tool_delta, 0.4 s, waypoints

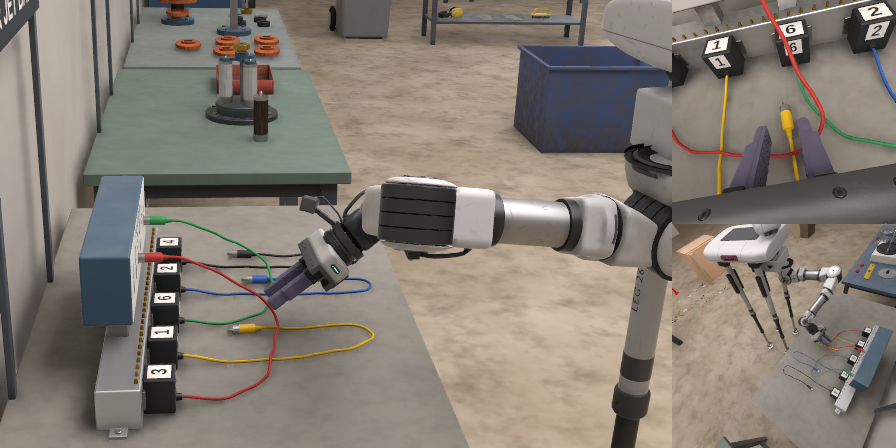R -76 697 1513, -78 61 -16, -20 0 98, 28. Base. Camera 760, 1 35 94, 100 -3 0

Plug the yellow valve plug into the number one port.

R478496539501500499500
